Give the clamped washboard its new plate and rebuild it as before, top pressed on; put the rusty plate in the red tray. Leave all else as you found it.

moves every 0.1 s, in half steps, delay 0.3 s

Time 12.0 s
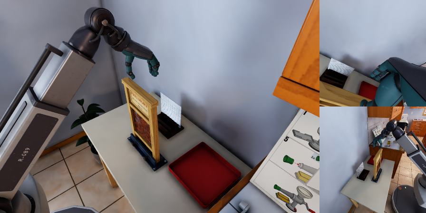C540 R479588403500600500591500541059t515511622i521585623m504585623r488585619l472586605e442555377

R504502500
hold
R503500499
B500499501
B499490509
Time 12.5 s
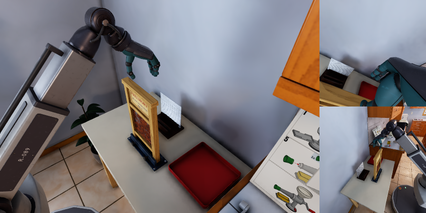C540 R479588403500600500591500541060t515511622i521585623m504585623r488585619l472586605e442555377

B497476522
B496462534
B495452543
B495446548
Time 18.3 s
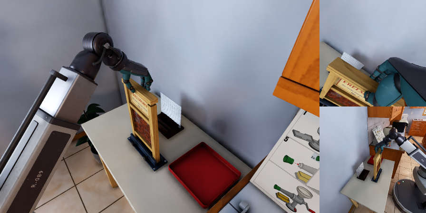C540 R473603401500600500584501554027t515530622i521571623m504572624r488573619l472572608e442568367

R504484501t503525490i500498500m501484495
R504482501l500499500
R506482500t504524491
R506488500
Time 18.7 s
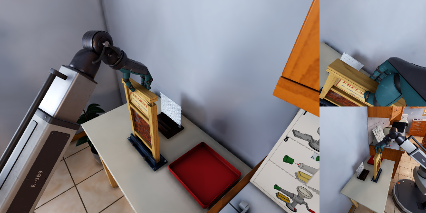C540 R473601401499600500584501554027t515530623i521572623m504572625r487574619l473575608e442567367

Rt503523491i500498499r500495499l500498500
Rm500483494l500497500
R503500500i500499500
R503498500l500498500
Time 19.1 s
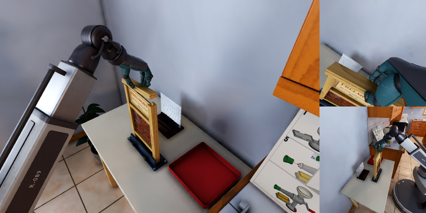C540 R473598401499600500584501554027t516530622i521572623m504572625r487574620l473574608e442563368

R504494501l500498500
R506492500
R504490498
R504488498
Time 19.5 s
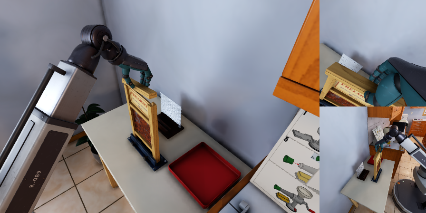C540 R473597401499600500584501554027t515530622i521572623m503572625r487574620l473571608e442563368

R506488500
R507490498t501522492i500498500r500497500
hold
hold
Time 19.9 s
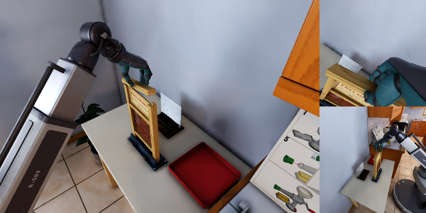C540 R473596402499600500584501554027t516530622i521572623m503572625r487573619l473570608e442561368

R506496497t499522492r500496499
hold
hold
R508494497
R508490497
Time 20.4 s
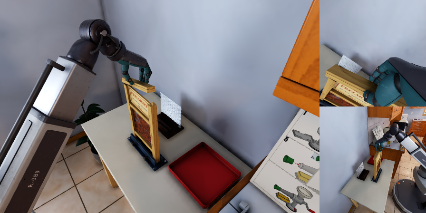C540 R473594402499600500584501554026t517530623i521571623m503572625r487573620l473570608e442560368

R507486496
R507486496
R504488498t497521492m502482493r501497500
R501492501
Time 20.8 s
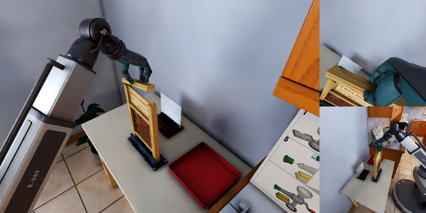C540 R473594402499600500584501554026t517530623i521570623m503572625r487573619l473569608e442560368

hold
R503498500t495519493r500497499
hold
hold
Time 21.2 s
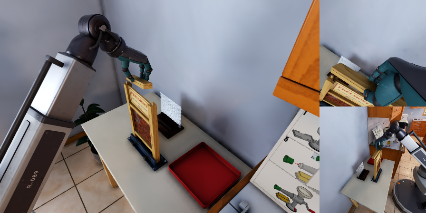C540 R474591401500600500584500554024t518532622i521570623m504572625r488572620l473569608e442558368

R499486501
R493472502
R480474506501502499500t495520492r500498500
R461484512
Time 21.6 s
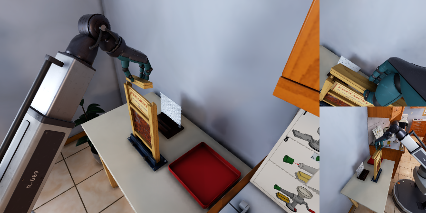C540 R474591402500600500584500554024t517532623i521570623m504572624r487571619l473569608e442557368

R437504517503504500500
R420522523504506498500
R417544529507508498500t494519492
R424560530507510498500
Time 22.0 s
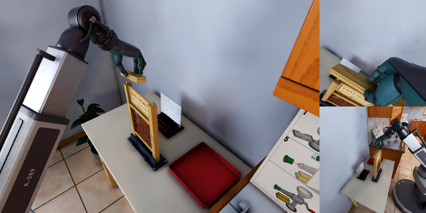C540 R469586403500600501585499553024t517532623i521570623m504572624r487572619l473570608e438553369

R434574528508510500500
R447584530510512498500
R460592531511512497500
R470596529511514497500
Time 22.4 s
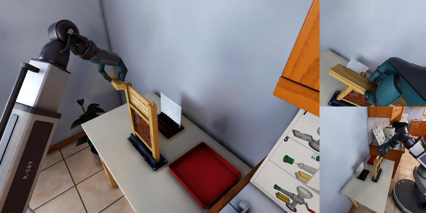C540 R451595409502600505588496547025t515531623i521570623m504572624r487572620l473570608e421563373

R477600527513514498500
R482600527513514498500
R484600526513516498500
R484602526513516495500
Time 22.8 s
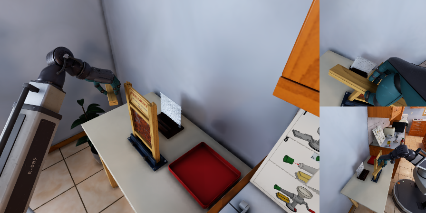C540 R440617416506599514593490536025t515531623i521570623m504572624r487572620l473570608e409582375

R484600526513514495500t497520492
R481600526513514498500
R478600526513514498500
R475600526511514497500
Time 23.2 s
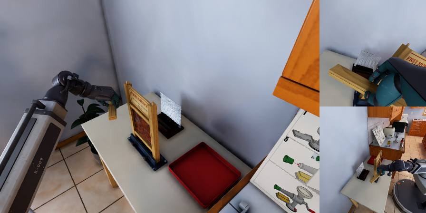C540 R437637422510597521595485526025t514531623i521570623m504572624r487572620l473570608e403603378

R475598523508512497500
R476600522507510498500
R479600516508510500500
R483596515507508498500
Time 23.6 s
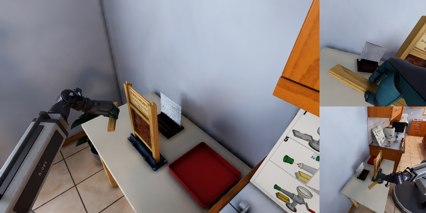C540 R431662429516594529597480512025t515531623i521570623m504572624r487572620l473570608e396623382

R489582509503506500500
R497562503501502501500
R500544500t498520492
R501530499
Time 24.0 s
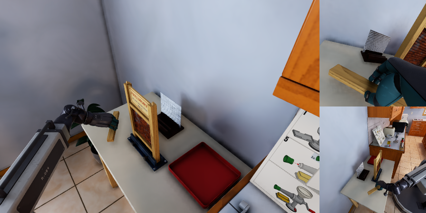C540 R427681433519592533597478505025t515531623i521570623m504572624r487572620l473570608e390642386

R501512499
hold
hold
Rt498514495m500486495
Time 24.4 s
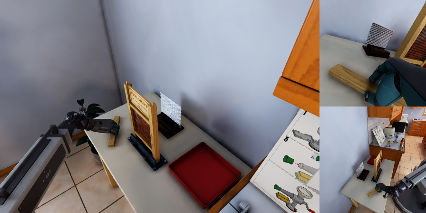C540 R426692433519592534597478504025t515531622i521570623m504572624r487572620l473570608e389651387

Rt499505499m500495499r500499500
Rt500499500m501500500r500501500l500501500
Ri500501500m501501500
Rt499499500i500502500r500501500l500502500
R501498501i500502500m500501500r500501500
R501482501t500497500i500504500m500502500r500503500l500504500
R503464500t500491500i500507500m500505499r500506500l500506500
R507438496494498500500t500489499i500508500r500508500l499507499
R513420493487496499500i500505500m500502499r500505500l499504499
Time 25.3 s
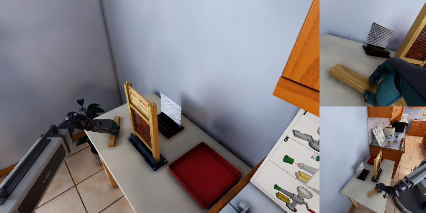C540 R426692433519592534598478504029t516529622i521571623m505575625r487574620l473572608e389651387

R521410484483492498500i500501500m500499499r500501500
R526406475479490496500i500498500r500498500
R529408467474490498500r500497500
R530408463473490496500i500498500r500497500
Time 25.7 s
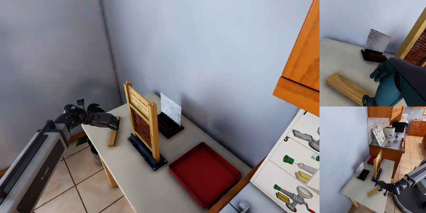C540 R427680432519594530597478507045t515519622i521579623m505579624r487582620l473579607e390640387

R529410461473488496500m499499500
R526412461470488496500
R527410460470488496500
R527410460470488496500
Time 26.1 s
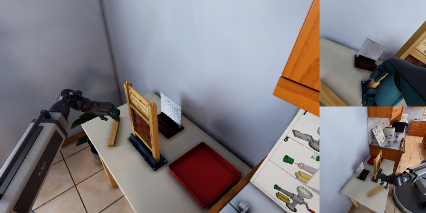C540 R433659425519597514596479518045t515518621i521578623m505578623r487579620l472579607e395622385

R526412461473488496500
R529412461473488496500
R532412461473488496500
R535414464473490496500
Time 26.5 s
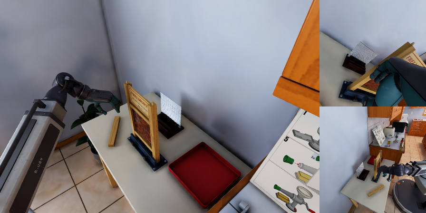C540 R438640415521598495593482532044t515518622i521577623m504577623r487578620l472579606e400605382

R542416468476492496500
R552420472477492498500
R566428480480492498500
R579440493483492498500
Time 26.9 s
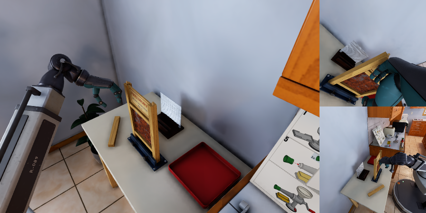C540 R444620406525594478589487543044t515518622i521577623m504577623r487578620l472579606e405588381

R584458505486494498500
R581476514489496497500
R565490515491496497500
R544500512
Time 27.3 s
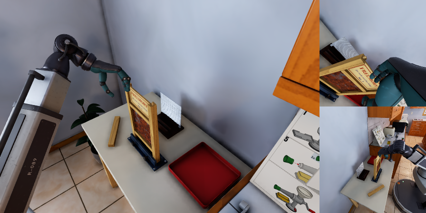C540 R458604401528590465586492550044t515518622i521577623m504577623r487578620l472579606e416574382

R521502507499498499500
R507502501
hold
hold
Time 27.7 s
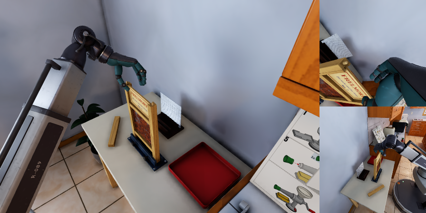C540 R471600404530587460585495553044t515518622i521577623m504577623r487578620l472579606e427571387

R503516500i500498500m500498500r500497500l500490501
R503532500500502500500t500504501i500495500m500495500r500494500l500487501
R503546500i500495500m500495500l500488501
R501554501t500504500i500494500m500495500r500494500l500493500
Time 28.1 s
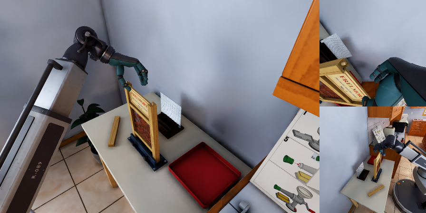C540 R472601404530587460584495553044t515518622i521577623m504577623r487578620l472579606e427571387

R501544501t500505500i500494500m500495500r500494500l500495500
R503530500t500505500i500494500m500495500r500494500l500495500
R503516500t500505500i500494500m500495500r500494500
Rt500505500i500494500m500495500r500494500l500496500
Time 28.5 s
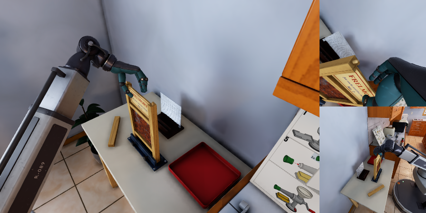C540 R472610404530586460585495553035t515521622i521572623m504572623r487572620l472566608e427579387

Rt500505500i500494499m500495500r500494500l500496500
Rt499505500i500495499m500495500r500494500l500496500
Rt499506500m500494500r500494500l500495499
Rt500506500m500494500
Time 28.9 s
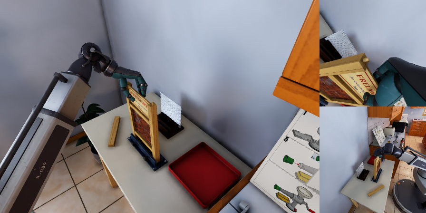C540 R472614404530587460585495553023t516527622i521564623m504565623r487564620l472560608e427583386

Rt500506500m500494500r501499499
Rt500506500m500499500
Rt500506500l500501500
Rt500501500i500502501
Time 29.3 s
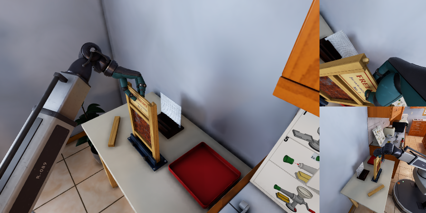C540 R472614404530587460585495553012t515533622i521559622m504559623r487559620l472555607e427583387

Rt501506497m501494498r500498499l500502501
Rt501511494i500498499m501492497r500497499
Rt502516493i499494499m501492497
Rm500492497r500497499
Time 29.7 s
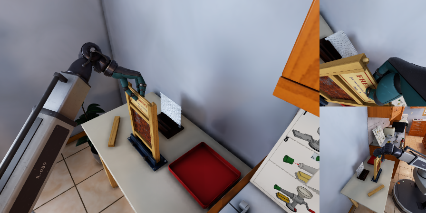C540 R472614404530587460585495553006t515538623i521560622m503559624r488560620l473555607e427583386

Rt502514494
Rt502515494i500497499m500490496r500496499l500499500
hold
hold
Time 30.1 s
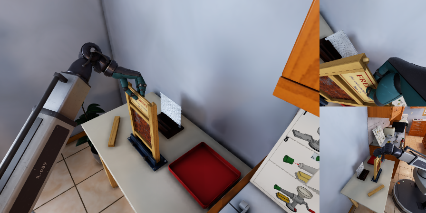C540 R472614404530587460585495553002t515540621i520557622m504558624r487560620l472556607e427583386

hold
R503480500
R503454500
R503428500
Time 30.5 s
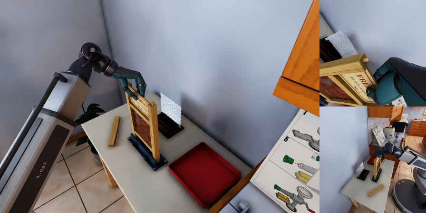C540 R472614404530587460585495553002t515540622i521557621m503557624r487559620l473556607e427583386

R503410500
R503410500
R504422501
R507446507
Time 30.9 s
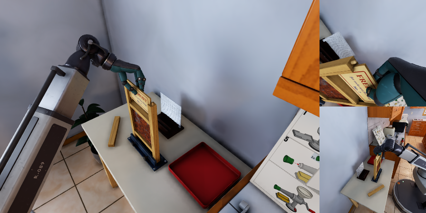C540 R472607404530587460585495553002t515540622i521556621m503557624r487559620l473555607e427575387

R512472514
R522500526t499512494i500492498m501494497
R532522539
R539548551499498501500
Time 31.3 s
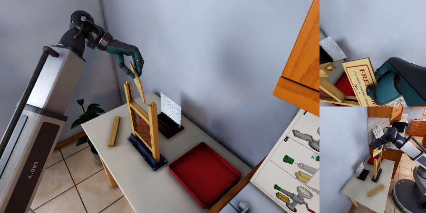C540 R472588404530587460585495553001t517541621i521559622m503555623r487556619l473555607e428560389

R541570561499496501500
R534584563499494501500
R525590560
R518596556501494501500
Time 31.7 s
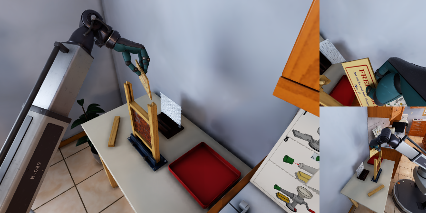C540 R477591411530587460585495553001t517541621i521558622m504555623r487556619l473555607e434563397

R508600552501494501500
R501602548500494503500
R498602548500494503500t498513495i500494498
R498602545
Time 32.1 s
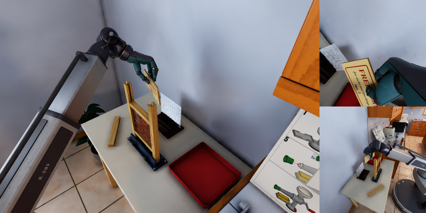C540 R484612426530586460583497556001t517541621i521558622m504555623r487556619l473555607e439579407

R500602544499496501500
R502600544499496501500
R507598542501496501500
R508598538501496501500
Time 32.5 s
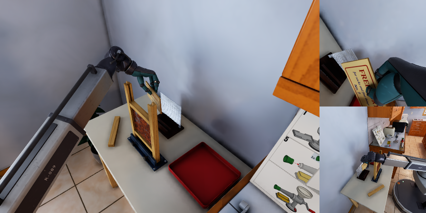C540 R484631435531586460581498559001t516541621i521558622m504555623r487556619l473555607e439597416

R506590531
R505568518501498501500
R504546510501498501500
R503522503t497512495i499493498
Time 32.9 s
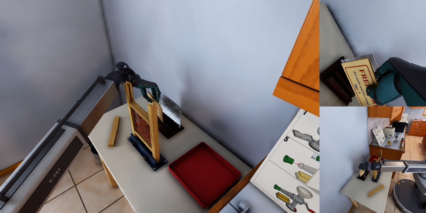C540 R485656446531586460579500561001t516541621i521559622m504556623r487556619l473555607e440616424

hold
hold
hold
hold
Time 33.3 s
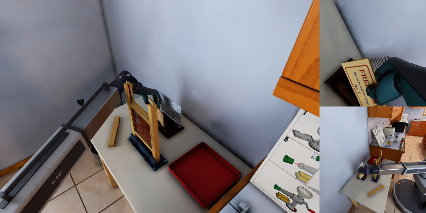C540 R485667449531587461579500562001t516541621i521559622m504556623r487556619l473555607e441625426

hold
hold
R501498499
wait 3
R499502501500494500500
R497504503500490500500
R494506503501488501500
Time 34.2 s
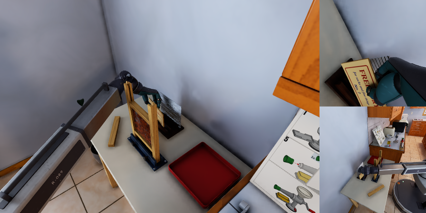C540 R485667449531587461579500562001t515541621i520559622m504556623r487556619l473555607e441625426

R496506504501486501500
R496506504500486503500
R496506504500486503500
R497512503501488501500t497511495i500492498
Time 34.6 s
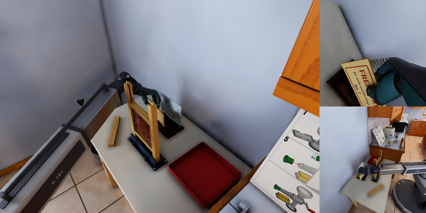C540 R484668450533587463575500567001t515541621i520559622m504556623r487556619l473555607e440626424

R499518501501492501500
R499524501
R500530500499498501500
R503532500
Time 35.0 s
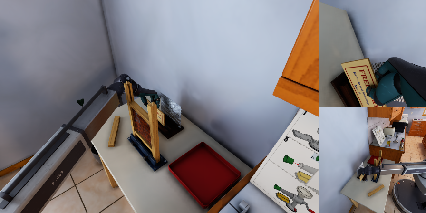C540 R483670451536587467567500574001t515541621i520558622m504556623r487556619l473555607e440627422

R503526500
R501514499
Ri500494498m501495498
hold
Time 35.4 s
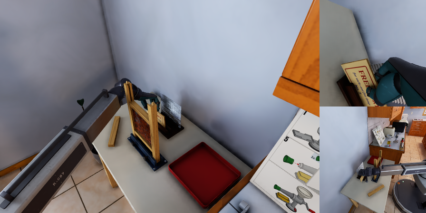C540 R483676451536587467566501575001t515540622i520557622m504555623r487556619l473555607e440632422

hold
hold
hold
R501502501
